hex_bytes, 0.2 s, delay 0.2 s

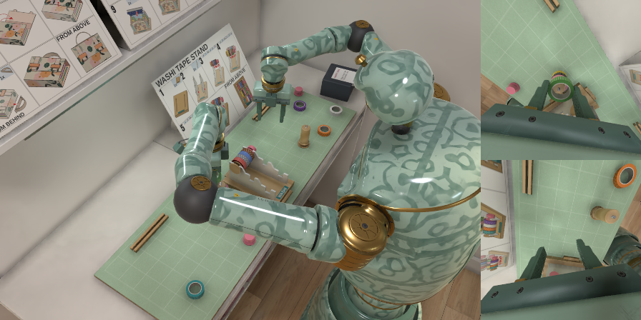R 101 906 1037, 0 100 0, 99 -1 -15, 60. L -72 916 798, 0 100 -1, -6 1 100, 44. Base. Camera 1048, 0 73 68, 100 0 0

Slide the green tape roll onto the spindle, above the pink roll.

8008008008008008007547DB7FE882800800800AFF800800800
